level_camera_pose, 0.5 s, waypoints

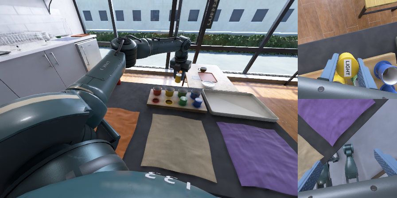R 355 211 33, 0 100 0, 73 0 -68, 110. L 193 305 593, 14 97 22, 81 1 -59, 38. Base. Head 43 39. Camera 1191, 0 63 77, 100 0 0
R589553258500600500573500432110 L548576398514597522581501441038 B500500500 E500500

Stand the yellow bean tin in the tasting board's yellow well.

L534576369516597519578500437033
